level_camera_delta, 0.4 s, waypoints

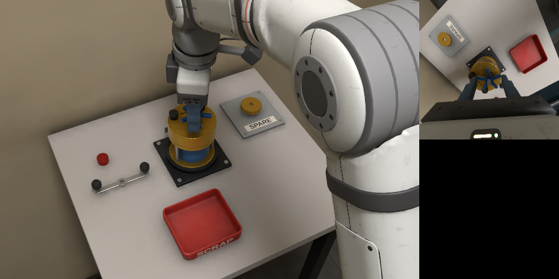R -6 623 579, 1 100 0, -8 0 -100, 55. Camera 763, 2 77 64, 100 -3 0

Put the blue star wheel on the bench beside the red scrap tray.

R500499500500486500489
